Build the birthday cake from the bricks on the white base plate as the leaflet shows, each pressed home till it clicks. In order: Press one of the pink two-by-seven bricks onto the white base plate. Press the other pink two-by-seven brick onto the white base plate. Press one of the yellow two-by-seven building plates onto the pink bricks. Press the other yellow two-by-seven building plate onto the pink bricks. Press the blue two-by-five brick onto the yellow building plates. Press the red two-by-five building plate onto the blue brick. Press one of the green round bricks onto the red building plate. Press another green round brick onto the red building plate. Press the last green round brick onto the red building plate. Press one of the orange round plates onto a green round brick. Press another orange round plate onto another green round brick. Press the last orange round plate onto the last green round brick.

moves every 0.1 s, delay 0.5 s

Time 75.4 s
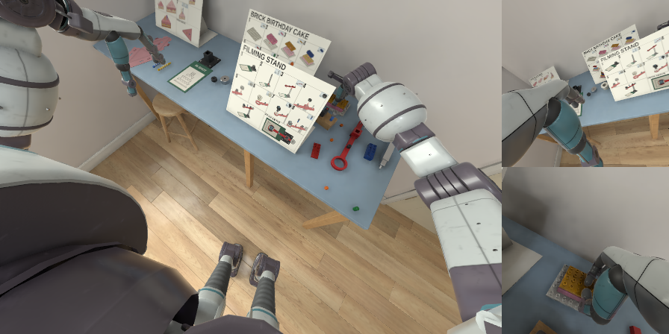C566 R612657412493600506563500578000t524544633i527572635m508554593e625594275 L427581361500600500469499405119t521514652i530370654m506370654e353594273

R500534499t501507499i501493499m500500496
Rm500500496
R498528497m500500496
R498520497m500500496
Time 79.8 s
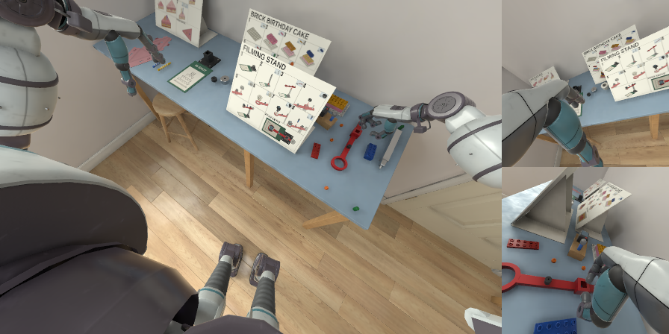C566 R633650360496600496441501581011t524536633i526581636m509554593e658576232 L427581361500600499469499405119t521514652i530370654m506370654e353594273

R506516486498490501500
R503517492498494501500
R501510498
R500503500
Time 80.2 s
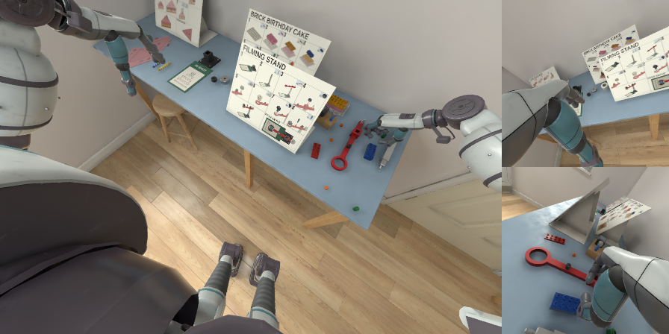C566 R638651347496600494420500560011t524536633i526581636m509554593e659576229 L427581361500600500469499405119t521514652i530370654m506370654e353594273

hold
hold
R499504501500498500500e499499504
R498509503500497500500e497501508
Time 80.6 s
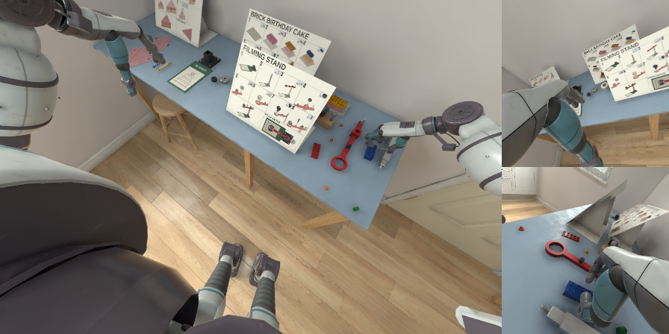C566 R639656343495600492414500551011t524536633i526581636m509554593e658579229 L427581361500600499469499405119t521514652i530370654m506370654e353594273

R499512503
R500513501500499499500
R500510499
R500506500
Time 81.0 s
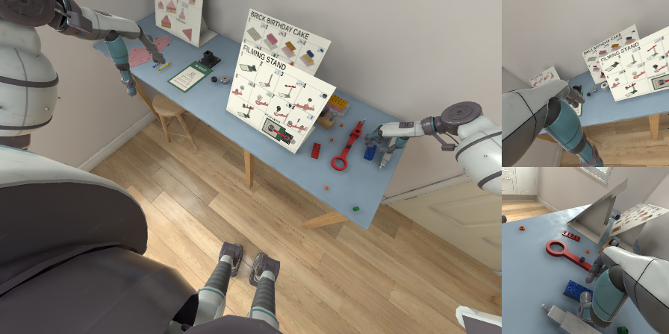C566 R639656343495600492414500551011t524536633i526581636m509554593e658579230 L427581361500600499469499405119t521514652i530370654m506370654e353594273

R500503500
R500503500
hold
hold
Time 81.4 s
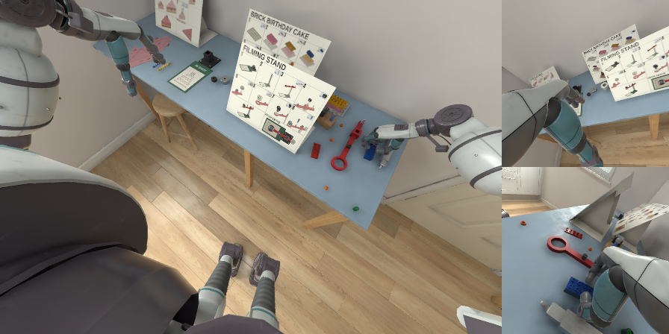C566 R639662344496600492412500548010t524536633i526581636m509554593e656580232 L427581361500600499469499405119t521514652i530370654m506370654e353594273

R500500500t500499501
R500499499
Rt500499501
R501499500t500499501
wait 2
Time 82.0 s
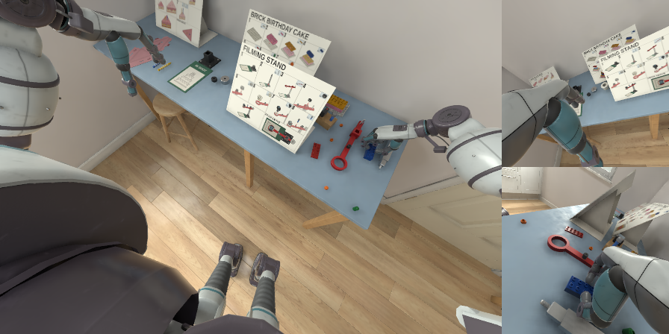C566 R639662344496600492412500548010t524537632i526581636m509554593e656581233 L427581361500600499469499405119t521514652i530370654m506370654e353594273

Rt500502500i500498500
Rt500505500i501495500
Ri501495500
Ri501495500
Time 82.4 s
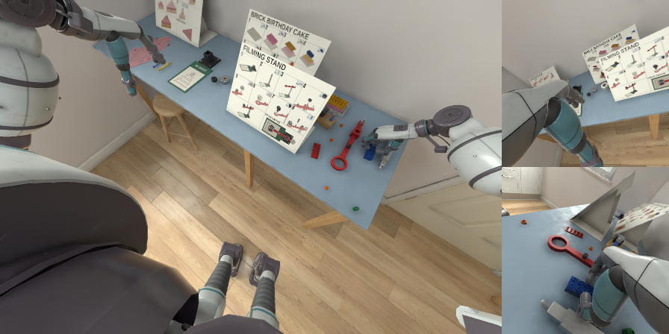C566 R639662344496600492412500548011t524535634i526581636m509554593e656580232 L427581361500600499469499405119t521514652i530370654m506370654e353594273

Rt500500499i500498499
Rt501503497i501495497m500500497
Rt501507496i501492496m500499496
Rt501509495m500500496
Rt501510496i501491497m500500496
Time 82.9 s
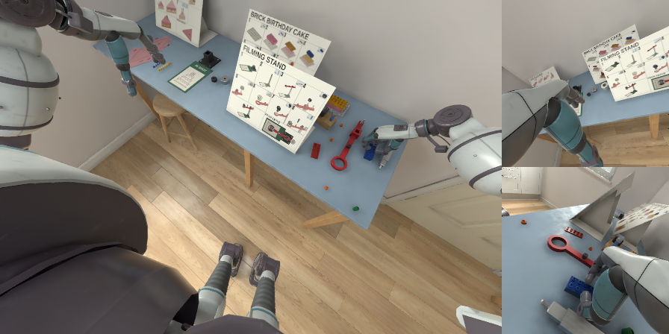C566 R639661344496600492412500548007t524538635i527577636m509554593e656580232 L427581361500600499469499405119t521514652i530370654m506370654e353594273

Rm500500496
Ri502491496m500500496
Rm500500496
hold
R500500500m500500496
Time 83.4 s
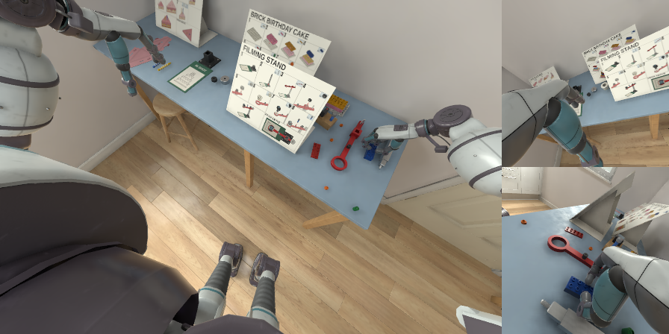C566 R639662344496600492412500548007t524537634i526576635m509554589e656580232 L427581361500600499469499405119t521514652i530370654m506370654e353594273

R499496500
R499490500
R500481501m500502498
R500474502500502500500
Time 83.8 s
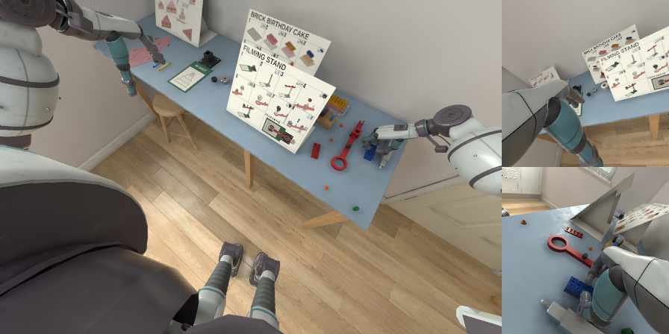C566 R639662344496600492412500548007t524537634i527576636m509554584e656580232 L427581361500600499469499405119t521514652i530370654m506370654e353594273

R497467510500507500500
R493465518500513500500e506486500
R491470526501517500500
R490478528501519500500
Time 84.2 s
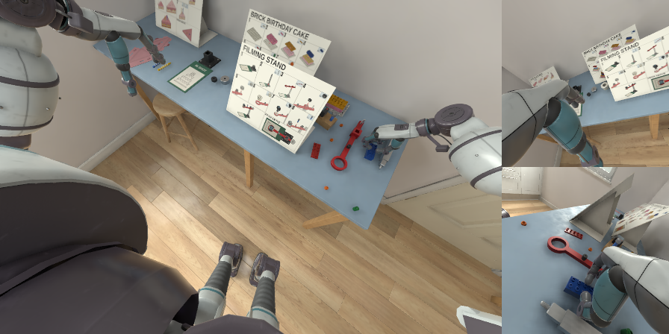C566 R639660344496600492412500548007t524537634i527576636m509554580e657580232 L427581361500600499469499405119t521514652i530370654m506370654e353594273

R489486528501519499500
R490490529501520499500
R490493529502520499500
R489495529502520499500
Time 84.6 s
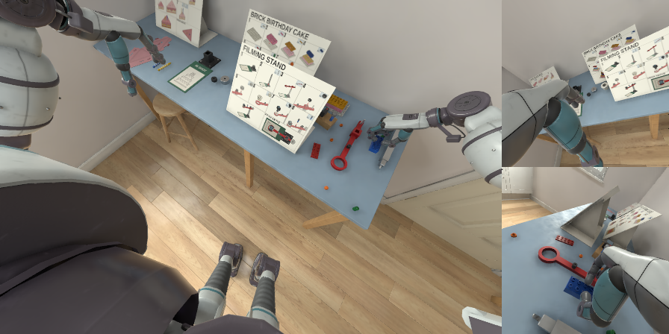C566 R638647348496600493417501557008t524537634i527576636m509556578e659575231 L427581361500600499469499405119t521514652i530370654m506370654e353594273

R489496528502520499500
R489497528502520500500e497499513
R490499529502520500500
R489500529501520499500
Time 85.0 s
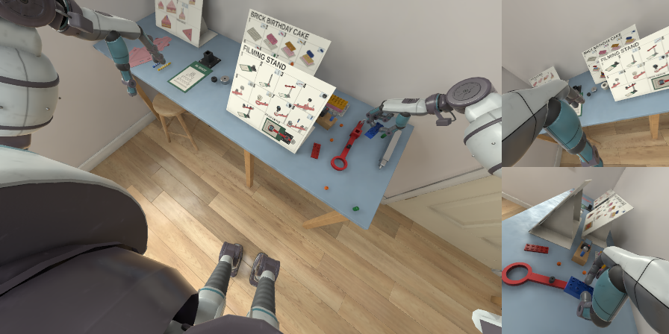C566 R634640360495600494436501577008t524537634i527576636m509556578e659573234 L427581361500600499469499405119t521514652i530370654m506370654e353594273

R489501528501520499500
R489500529501519499500
R490501529501519499500
R489501529501520500500
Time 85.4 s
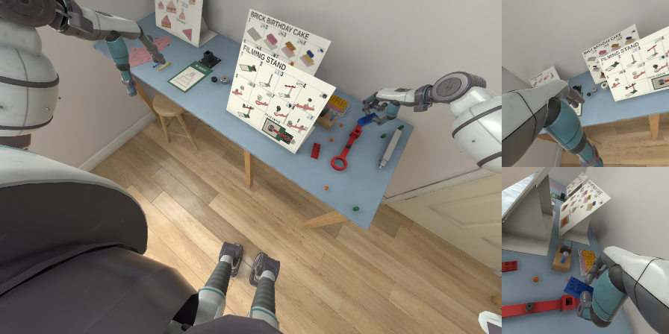C566 R629638373494600497464501593008t524537634i527576636m509556578e657573241 L427581361500600499469499405119t521514652i530370654m506370654e353594273

R489503528501520500500
R489504528501520499500
R489505528501520499500
R489506529501520499500e479508529
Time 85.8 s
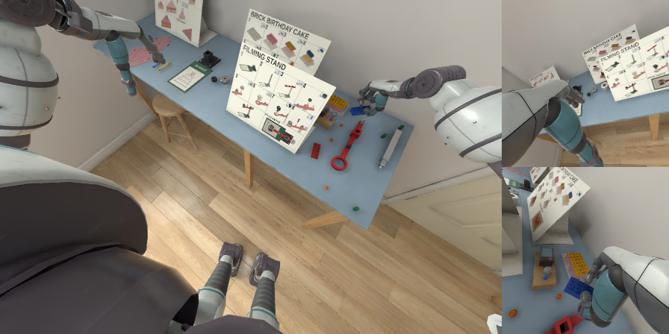C566 R624637385493600499492501600008t524537634i527576636m509556578e653575249 L427581361500600499469499405119t521514652i530370654m506370654e353594273

R490507529501520500500
R490509528501520500500
R490515527500519500500
R490520524500517499500
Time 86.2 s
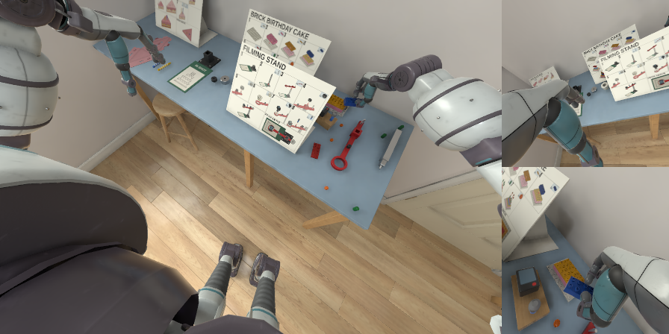C566 R620638397492600501521500598008t524537634i527576636m509556578e645580260 L427581361500600499469499405119t521514652i530370654m506370654e353594273

R494523516500512499500
R497522507
R500515501
hold
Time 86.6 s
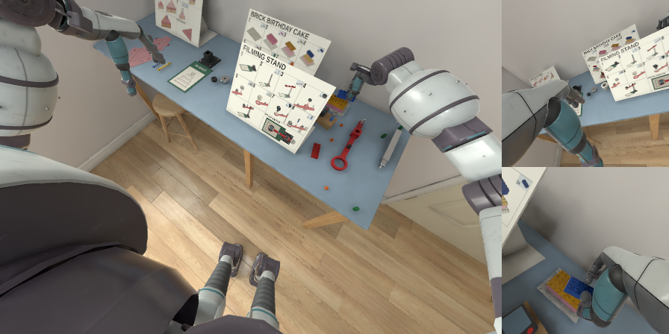C566 R616641409491600504548500588008t524537634i527576636m509556578e635583272 L427581361500600499469499405119t521514652i530370654m506370654e353593273

hold
hold
hold
hold
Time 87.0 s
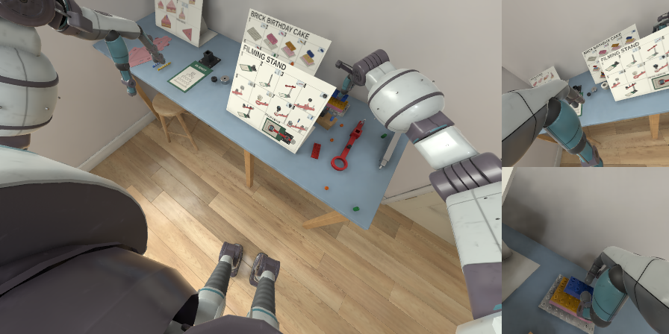C566 R614650415492600505559501581008t524537634i527576636m509556578e628587277 L427581361500600499469499405119t521514652i530370654m506370654e353593273

R500503499501500502500
R500505498502499503500
R500505498
R500503500501499501500
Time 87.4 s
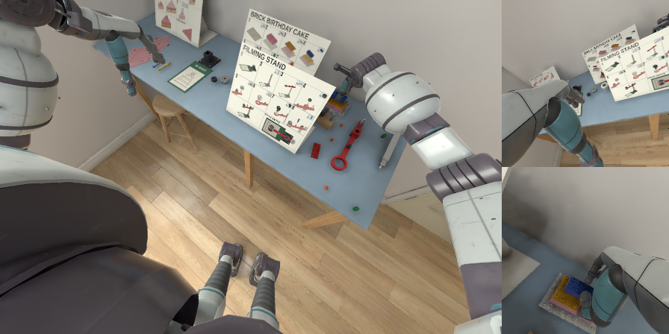C566 R614650415493600505559500581008t524537634i527576636m509556578e628587277 L427581361500600499469499405119t521514652i530370654m506370654e353594273

R500503500
R500505500
hold
hold
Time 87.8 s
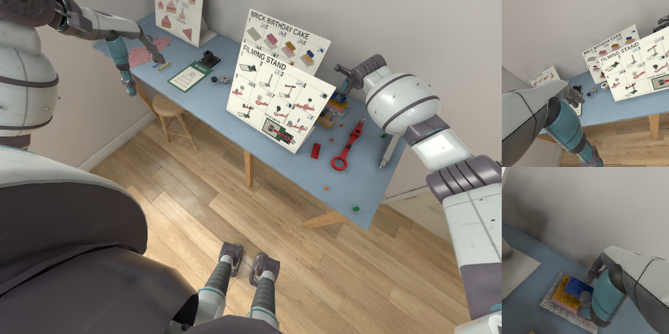C566 R613652414490599507558500581008t524537634i527576636m509556578e629588276 L427581361500600499469499405119t521514652i530370654m506370654e353594273

hold
R500504500e501498501
R500506500
R500510500
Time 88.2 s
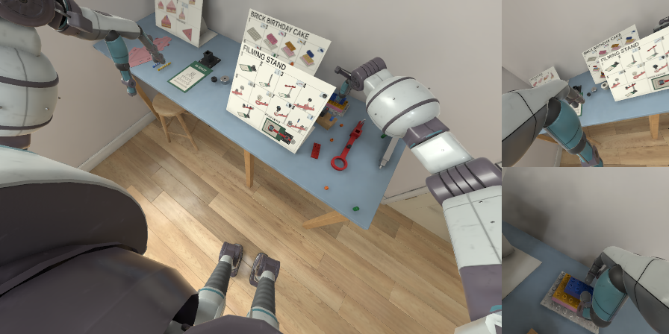C566 R614653415490599507558500581008t524537634i527576636m509556578e629589276 L427581361500600499469499405119t521514652i530370654m506370654e353594273

R500514500
R500518500
R500521499
R500523499
R500523500
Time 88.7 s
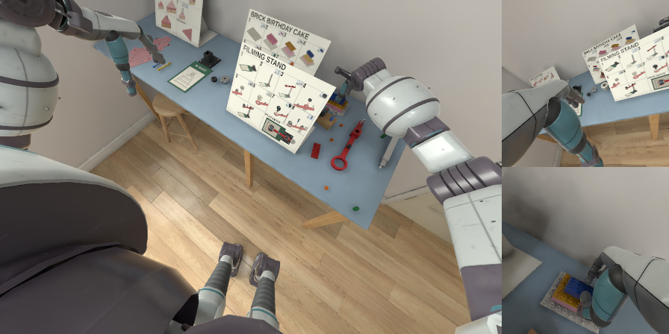C566 R614653415490599508558500581008t524537633i527576635m509556578e629588276 L427581361500600500469499405119t521514652i530370654m506370654e353594273

hold
hold
R501517500
R501511500
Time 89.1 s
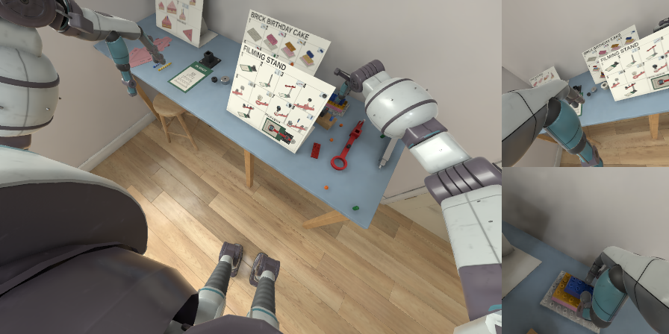C566 R614654416489599508558500581009t524537632i527576634m509556578e628589277 L427581361500600500469500405119t521514652i530370654m506370654e354594274

R500505500
R500500500
R500500500
R500500500
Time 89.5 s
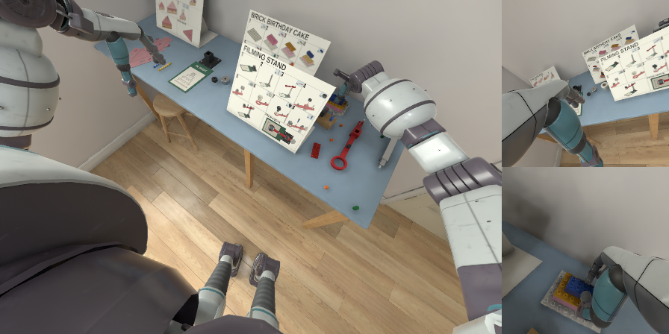C566 R614655416489599508558499581009t524537631i527577634m509556578e628589277 L427581362500600500469500405119t521514652i530370654m506370654e354594274

hold
hold
hold
hold
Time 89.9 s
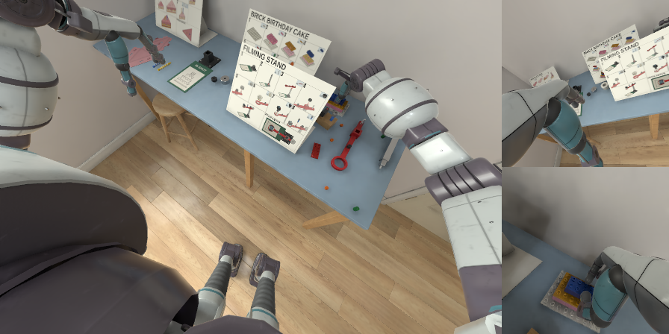C566 R613654414489599507558500581008t524537633i527576635m509556578e628589276 L427581361500600499469499405119t521514652i530370654m506370654e353593273

hold
R500502500
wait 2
Rt500505498i500495498
Rt500499500i500499500
Ri500501500
hold
Rt500498500i500502500
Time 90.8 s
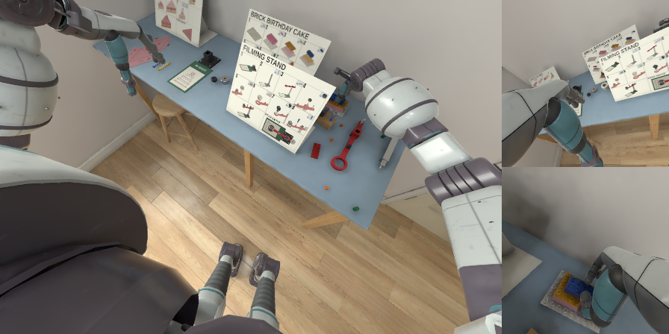C566 R613654415490599507558500581008t524537634i527576635m509556578e628589276 L427581361500600500469499405119t521514652i530370654m506370654e353594273

Ri500502500
R500501500t500496501i500503500
Rt500496501
hold
Rt500497501
R500500500
R500498500
R500496500t500501500m500499504
R500492500t500503500i499501500m500500507
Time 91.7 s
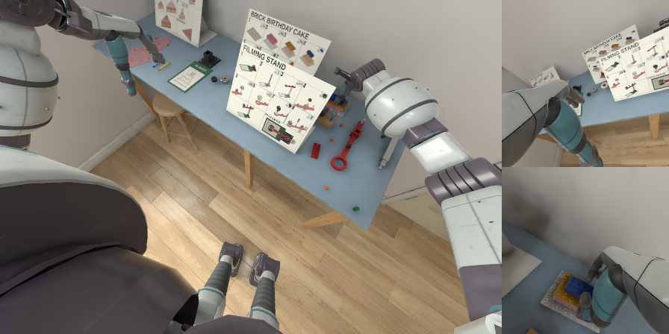C566 R613654415489599507558500581013t524534633i527580635m509556578e628589276 L427581361500600499469499405119t521514652i530370654m506370654e353594273

R500488498t500503499m500500507e505492499
R499481496500498500500m500500507e510489497
R498478490500493499500t500502500m500499506
R497482481500486499500t500501500m500499506
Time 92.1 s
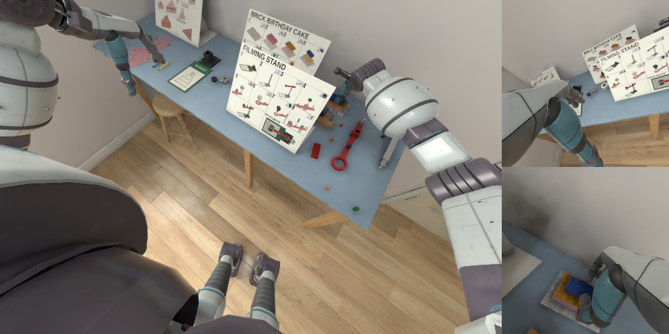C566 R613653414490599507558500581015t524532634i527580635m509556579e629589276 L427581361500600499469499405119t521514652i530370654m506370654e353594273

R497485476500482499500
R497489473500481499500
R496494472499480499500
R496496472499480499500
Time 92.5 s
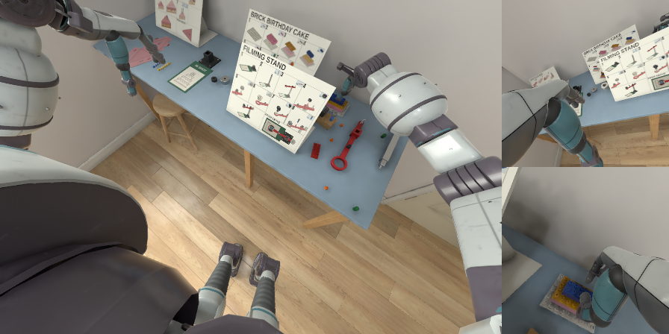C566 R613647414490599507556500583012t524535633i526581635m509555588e631586275 L427581361500600499469499405119t521514652i530370654m506370654e353594273

R496496473499480500500
R496497473500480500500
R496498473500480500500
R496500472499480500500e515489480
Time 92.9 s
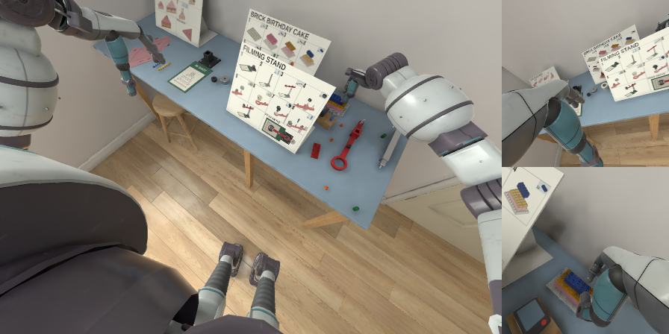C566 R611641402492600505530498595011t524536633i526581635m509554593e642583263 L427581361500600499469499405119t521514652i530370654m506370654e353594273

R496500473499480500500e513488482
R496500473499480500500e512490483
R496501473499480500500
R495503473499480500500
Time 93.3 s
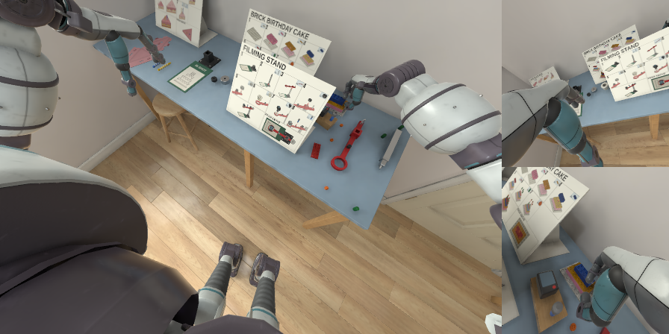C566 R610640390493600503502497600011t524536633i526581635m509554593e649580253 L427581361500600499469499405119t521514652i530370654m506370654e353594273

R495502474499480501500
R494503474498480501500
R493504474498480500500
R492505475498480500500
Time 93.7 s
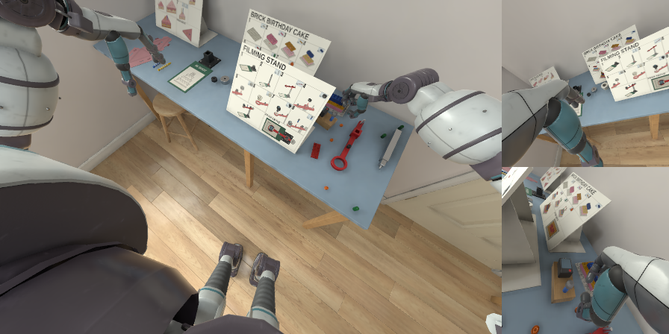C566 R608640379494600500474498596011t524536633i526581635m509554593e654575246 L427581361500600499469499405119t521514652i530370654m506370654e353594273

R490507476498480501500
R489509477498480501500
R488511477498480501500
R486512478498480501500
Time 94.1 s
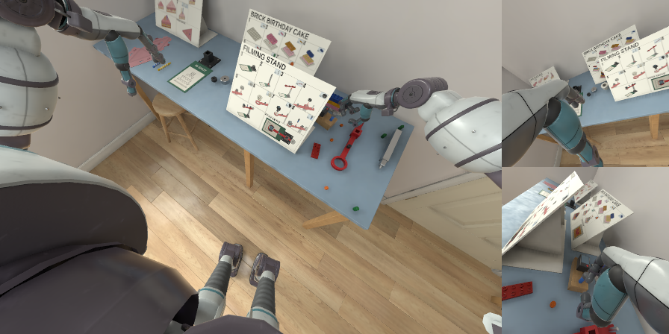C566 R605641368495600498448499585011t524536633i526581635m509554593e656574240 L427581361500600499469499405119t521514652i530370654m506370654e353594273

R482515480498480501500e496505506
R479518482498480501500
R475521487498481501500
R469526493498482501500
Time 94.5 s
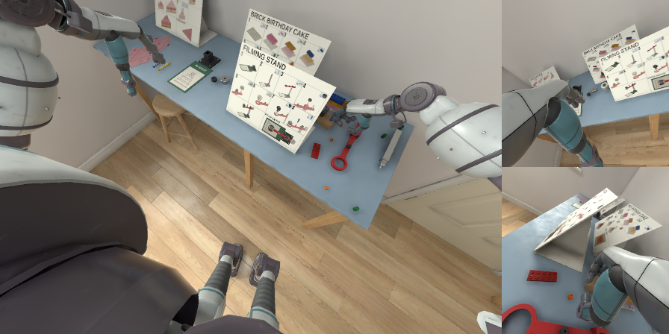C566 R601644358496600495426500567011t524536633i526581635m509554593e657576238 L427581361500600499469499405119t521514652i530370654m506370654e353594273

R470525499499486500500
R475521503499492500500
R485512504500497500500
R493505502
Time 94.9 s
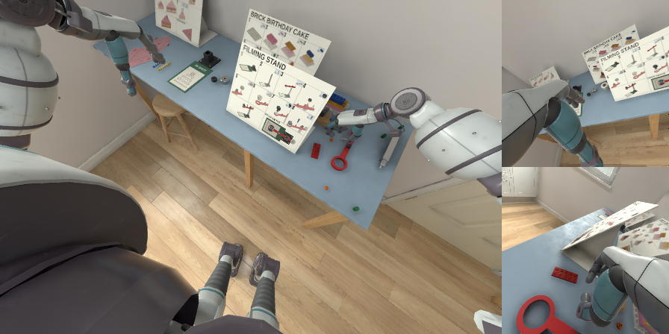C566 R593651350497600493410500543011t524536633i526581635m509554593e654579241 L427581361500600499469499405119t521514652i530370654m506370654e353594273

R499501500500500500500
hold
hold
R495504503500501500500
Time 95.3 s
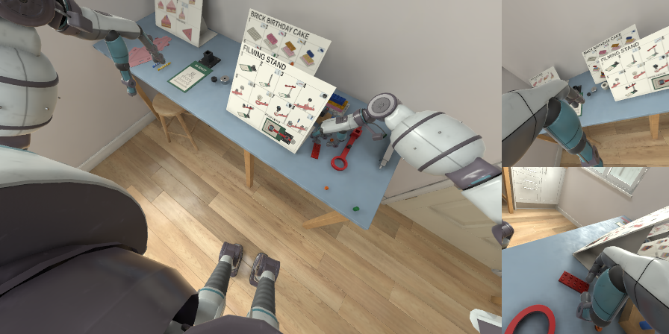C566 R583659350498600491405500531011t524536633i526581635m509554593e649584247 L427581361500600499469499405119t521514652i530370654m506370654e353593273

R491509504500502500500
R493511502
R498510501
R500508500
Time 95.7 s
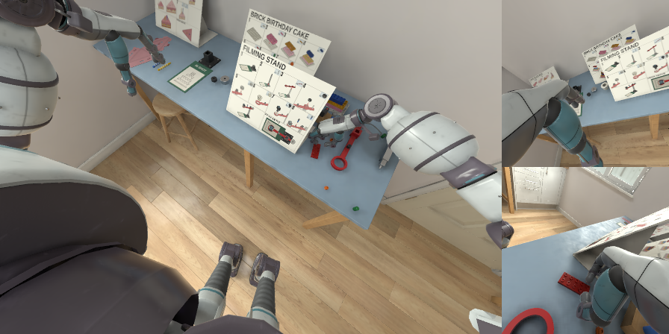C566 R582660350497600491405500530011t524536633i526581635m509554593e648585248 L427581361500600499469499405119t521514652i530370654m506370654e353594273

R500506500e499499501
R500503500
hold
hold
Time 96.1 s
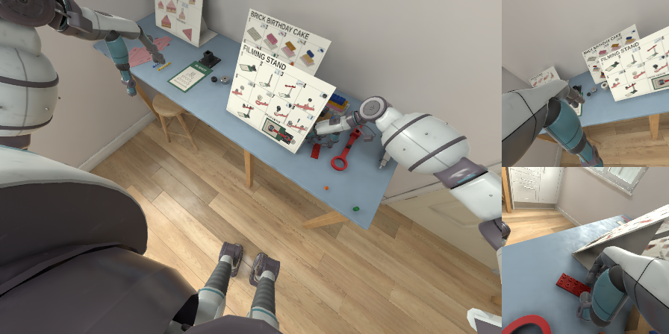C566 R580663351497600491405500532011t524536633i526581635m509554593e647587249 L427581361500600499469499405119t521514652i530370654m506370654e353594273

hold
R500500500
R501499500t500500501
R501498500
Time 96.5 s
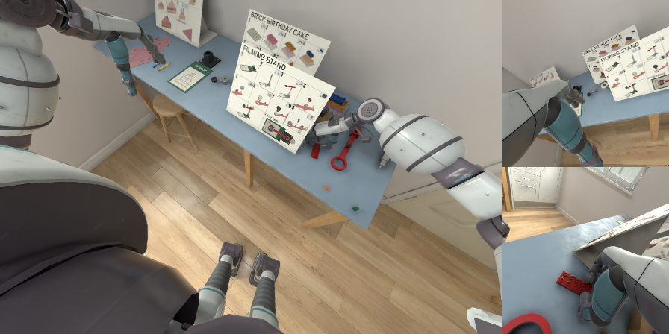C566 R580665352497600492405500532011t524536633i526581635m509554593e646588250 L427582361500600499469499405119t521514652i530370654m506370654e353594273

hold
hold
hold
hold
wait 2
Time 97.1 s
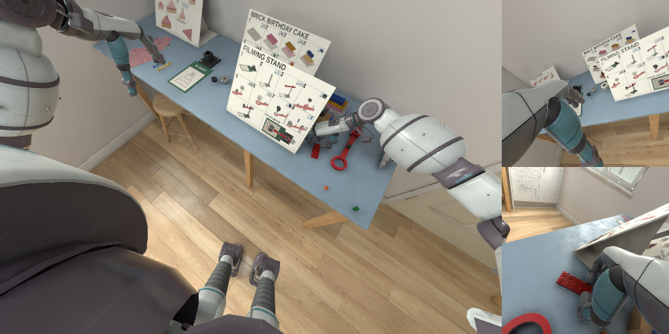C566 R580665352497600491405500532011t524536633i526581635m509554593e647587250 L427582361500600499469499405119t521514652i530370654m506370654e353594273

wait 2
Rt500503500i501496500
Rt500504500i501495500
Ri501495500
Rt500503500i500495500
Rt500499499i500498499
R500500500t500502497i500496497m500500498
Rt501506496i502493496m500499496
Ri501494497
